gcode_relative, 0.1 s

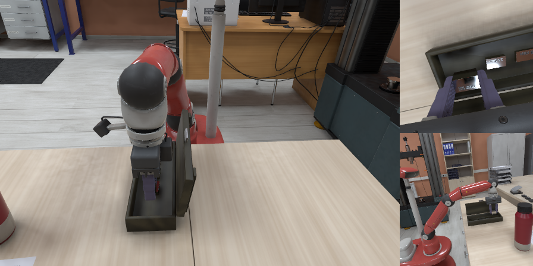R 629 -90 71, 0 0 -100, -100 4 0, 34. Camera 1061 -51 480, -83 11 -54, 11 99 4

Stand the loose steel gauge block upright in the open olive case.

G91 G1 X0.0 Y-0.3 Z-2.1 A0.0 B0.0 C0.0 S25.8
